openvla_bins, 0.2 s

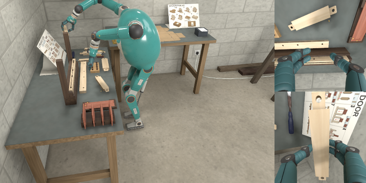R -677 -583 2015, -62 70 36, -70 -28 -66, 34, tips 0 -25 145, 12 26 146, -12 26 146. L -346 -187 1569, -28 82 50, 11 55 -83, 51, tips 0 34 145, 12 -33 146, -12 -33 146. Base. Camera 1703, 1 -82 -57

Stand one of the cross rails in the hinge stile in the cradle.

131 124 103 100 144 154 39 128 128 128 128 128 128 128 128 128 128 128 128 128 128 128 103 128 128 128 128 128 128 128 128 128 128 128 128
